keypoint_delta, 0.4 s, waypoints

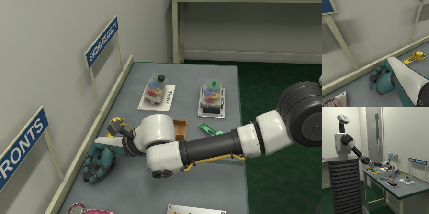R -205 571 499, -56 72 -40, -58 0 82, 11, tips 15 28 124, 15 65 125, 7 43 75, -10 40 66, -21 39 59. Base. Camera 585, -3 60 80, 100 5 0

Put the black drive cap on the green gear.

R500501500492500509506500491t501509498i502490498m500500496r500500497l501500497 B500500500
